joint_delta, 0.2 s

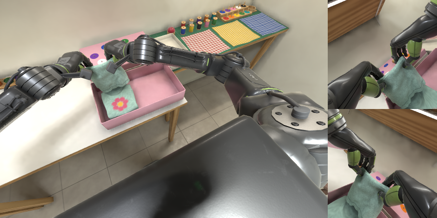R joints 59 36 -63 112 25 -59 55, 559 -43 188, 37 25 -90, 85 30 43, 2, tips 17 43 122, 18 62 126, 4 60 125, -13 54 122, -28 55 109. L joints 68 39 -73 111 27 -56 62, 563 48 187, 35 -24 -91, -86 30 -41, 2, tips 15 -44 122, 19 -61 126, 4 -60 126, -13 -53 122, -28 -54 109. Torso joints 396. Base. Head -27 60. Camera 82 -30 568, 44 -23 -87, -46 -89 0

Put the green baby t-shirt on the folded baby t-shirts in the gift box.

R472505498513453516515498t504532482i502475489m501489495r500499500l500500500 L472504497514436511520498t506468481i501525489m501513494r500500500l500500500 B500500500
